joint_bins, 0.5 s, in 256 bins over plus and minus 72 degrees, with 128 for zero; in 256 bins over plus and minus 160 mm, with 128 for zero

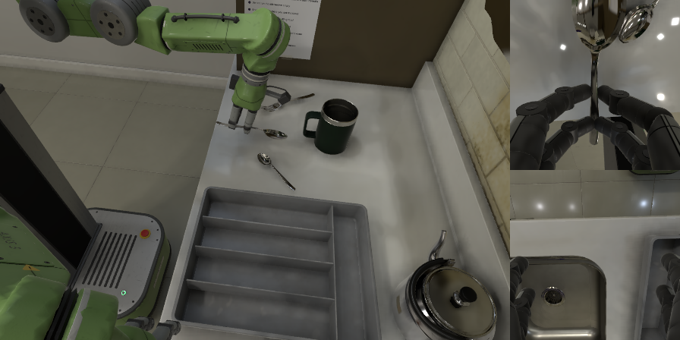R joints 30 20 78 14 122 145 2, 528 -459 171, 0 0 -100, 0 100 0, 126, tips 18 -74 147, 18 74 147, -18 74 147, -18 -74 147. L joints -9 20 65 14 55 -142 147, 565 118 74, -18 3 -98, -13 -99 0, 4, tips 18 9 147, 18 -11 148, -18 -7 146, -18 7 146. Torso joints 760. Camera 650 -479 646, -5 62 -78, 99 12 4

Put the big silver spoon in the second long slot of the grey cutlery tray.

128 128 128 128 128 128 128 255 128 128 128 128 128 128 128 128 128 128 128 128 127 127 130 129 130 126 123 0 128 128 128 128 128 128 128 128 128 128 128 128 128
